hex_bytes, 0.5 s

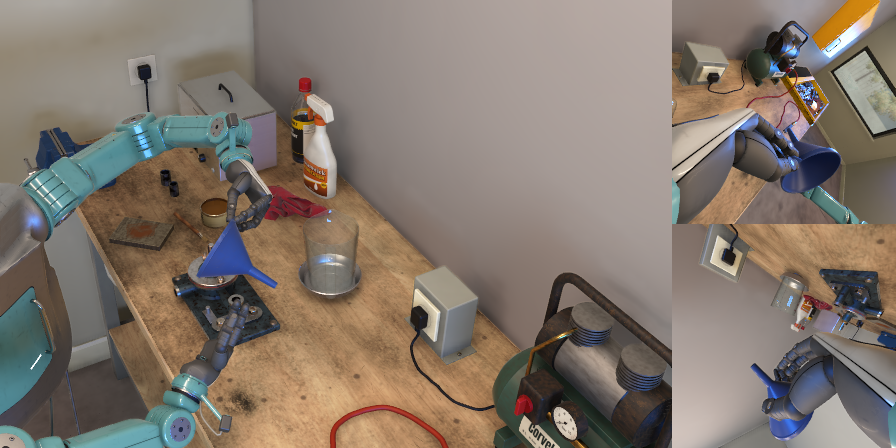R -150 1016 1081, 41 -84 34, 12 42 90, 50, tips 15 14 124, 21 79 125, 4 79 125. L -162 917 1229, -34 15 -93, -86 -45 24, 0, tips 16 -37 124, 25 -49 125, 3 -50 125. Camera 1269, 1 60 80, 100 -2 0

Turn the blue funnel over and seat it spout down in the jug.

7346E65908008008007AD800800800800800800800800800723709392949ADB4E3FF78008008008008008008038137FB
